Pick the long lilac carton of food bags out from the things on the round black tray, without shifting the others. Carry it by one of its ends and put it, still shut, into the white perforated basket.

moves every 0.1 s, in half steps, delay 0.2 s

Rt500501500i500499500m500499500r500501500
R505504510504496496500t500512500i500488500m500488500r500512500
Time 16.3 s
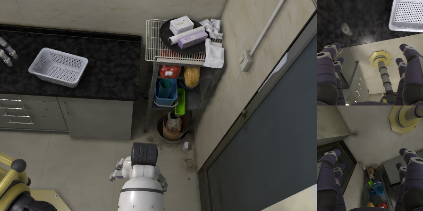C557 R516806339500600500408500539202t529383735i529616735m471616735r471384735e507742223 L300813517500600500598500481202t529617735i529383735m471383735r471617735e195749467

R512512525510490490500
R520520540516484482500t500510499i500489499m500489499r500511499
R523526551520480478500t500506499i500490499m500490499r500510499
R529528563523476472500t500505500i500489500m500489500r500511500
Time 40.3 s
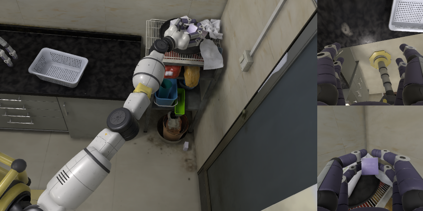C557 R589770567567510573574500432013t530478731i529517730m471536734r471463735e495770394 L300813517500600500598500481202t529617735i529383735m471383735r471617735e195749467

hold
hold
R505514477
R508534453
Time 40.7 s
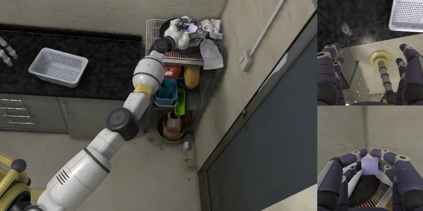C557 R589770567567510573574500432013t530478731i529517730m471536734r471463735e495770394 L300813517500600500598500481202t529617735i529383735m471383735r471617735e195749467

R514550434
R510558436
R506556443
R508548450
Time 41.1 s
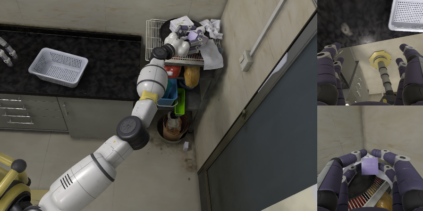C557 R591777557568510573573500432013t530478731i529517730m471536734r471463735e506767383 L300813517500600500598500481202t529617735i529383735m471383735r471617735e195749467

R512540457e536502452
R514534464
R511522480
R505510491
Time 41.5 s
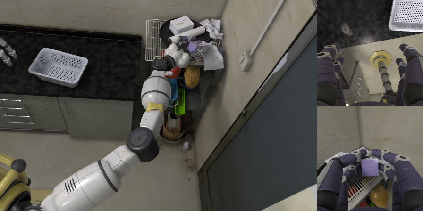C557 R592787547567509573574500432013t529478731i529517730m471536734r471463735e518768370 L300813517500600500598500481202t529617735i529383735m471383735r471617735e195749467

R500502500499500501500
hold
R500500500
R500500500500500500500
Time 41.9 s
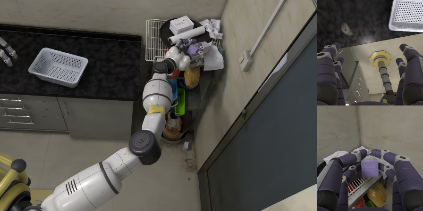C557 R593789545567510574574500433013t529478731i529517730m471536734r471463735e520769367 L300813517500600500598500481202t529617735i529383735m471383735r471617735e195749467

hold
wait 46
R508478512
R512454528
R506436544499500501500
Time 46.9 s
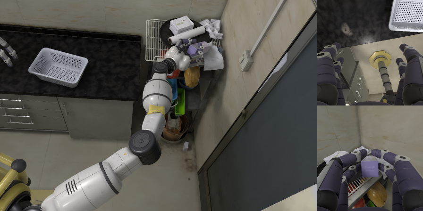C557 R593789545567510574574500433013t529478731i529517730m471536734r471463735e520769367 L300813517500600500598500481202t529617735i529383735m471383735r471617735e195749467

R495434553
R483438560
R474452563
R474470558
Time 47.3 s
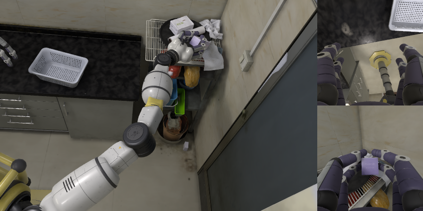C557 R595778554566511574574500433013t529478731i529517730m471536734r471463735e512767377 L300813517500600500598500481202t529617735i529383735m471383735r471617735e195749467

R478480550
R487490529
R496494510
hold
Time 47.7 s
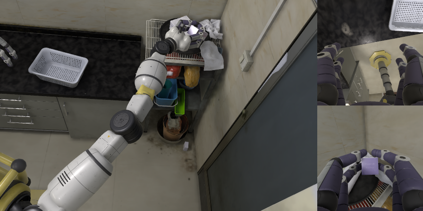C557 R590771566566512574574500433013t530478731i529517730m471536734r471463735e497769392 L300813517500600500598500481202t529617735i529383735m471383735r471617735e195749467

hold
hold
hold
R499498501
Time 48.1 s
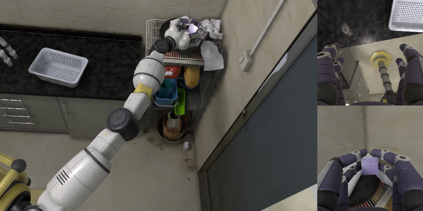C557 R590770567567511574574500433013t530478731i529517730m471536734r471463735e495770394 L300813517500600500598500481202t529617735i529383735m471383735r471617735e195749467

R497498503
hold
hold
hold
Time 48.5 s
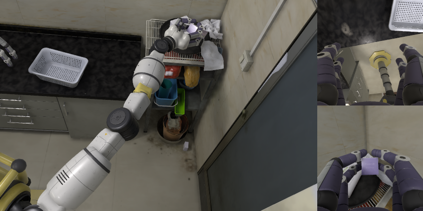C557 R589770567567511574574500433013t530478731i529517730m471536734r471463735e494770394 L300813517500600500598500481202t529617735i529383735m471383735r471617735e195749467

R506522479
R509548464
R500568492
R477574539
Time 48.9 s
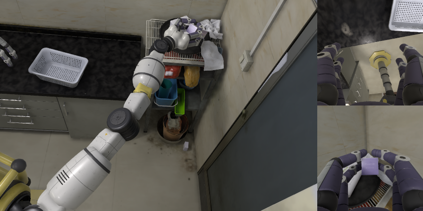C557 R589771566567511573574500432013t529478731i529517730m471536734r471463735e497769392 L300813517500600500598500481202t529617735i529383735m471383735r471617735e195749467

R458574548e464540545
R460564523e484522520
R473546497
R487538491
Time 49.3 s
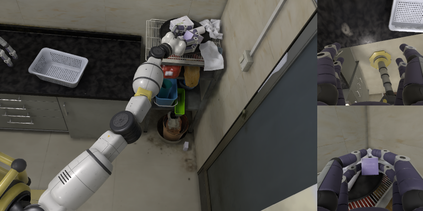C557 R584788570567510574574500433013t529478731i529517730m471536734r471463735e497776394 L299814517500600500598500481202t529617735i529383735m471383735r471617735e195749467

R494526495
hold
R500500500
hold
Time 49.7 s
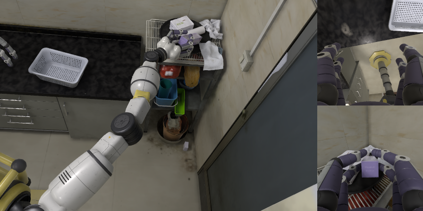C557 R581794568567509573574500433013t529478731i529517730m471536734r471463735e500777392 L300813517500600500598500481202t529617735i529383735m471383735r471617735e195749467

R500502500
R500500500500500500500 L500500500
hold
hold
hold
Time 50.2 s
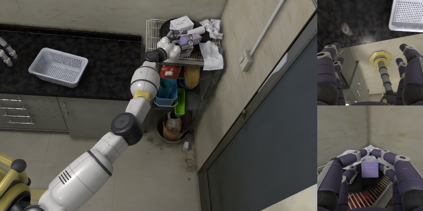C557 R581794569567510573574500433013t529478731i529517730m471536734r471463735e499777392 L300813517500600500598500481202t529617735i529383735m471383735r471617735e195749467

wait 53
R501496501
R514478508
R527454515
R531432502499500501500
R527424479
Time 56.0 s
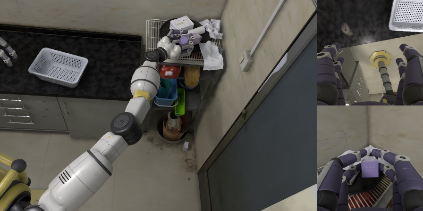C557 R584791570567510574574500433013t529478731i529517730m471536734r471463735e496778395 L300813517500600500598500481202t529617735i529383735m471383735r471617735e195749467

R526432448
R523464431
R522506435
R512538451
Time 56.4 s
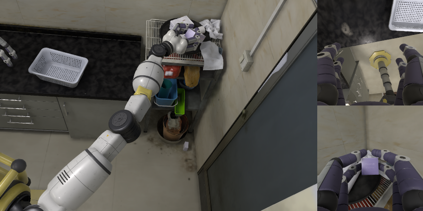C557 R588778565567511573574500432013t530478731i529517730m471536734r471463735e499771391 L300813517500600500598500481202t529617735i529383735m471383735r471617735e195749467

R493554463
R477558465e538504456
R470562467
R473570473
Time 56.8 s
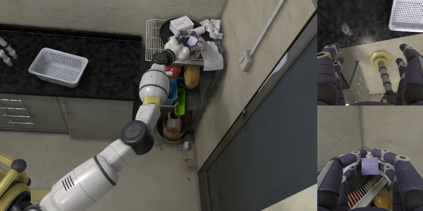C557 R591784554567511573574500432013t530478731i529517730m471536734r471463735e513768376 L300813517500600500598500481202t529617735i529383735m471383735r471617735e195749467

R482570481
R485562486
R493546490
R500536492
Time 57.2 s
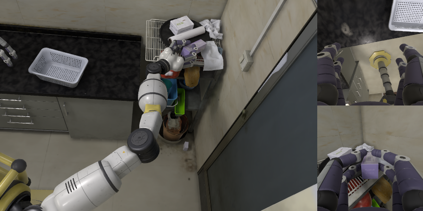C557 R585797547567510573574500432013t530478731i529517730m471536734r471463735e519771369 L300813517500600500598500481202t529617735i529383735m471383735r471617735e195749467

R511522485e508500488
R520508478e511492483
R530498473e511484480
R532500475e508480480
